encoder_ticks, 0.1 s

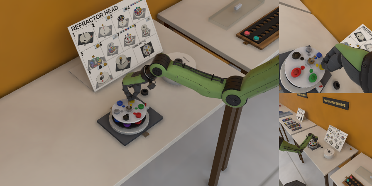R joints 33 1 70 -65 2, 669 -171 88, 2 0 -100, 100 -4 2, 0, tips 15 43 124, 24 50 125, 6 49 125, -10 43 57. Torso joints 827. Base. Camera 254 951 1286, 23 -68 -70, -94 -33 1
2427,2065,2845,1304,2072,0,15,43,124,24,50,125,6,49,125,-10,43,57,827,0,0,2048

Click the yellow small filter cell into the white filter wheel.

2420,2065,2835,1310,2071,0,17,59,118,21,42,122,5,43,121,-10,42,57,826,0,0,2048
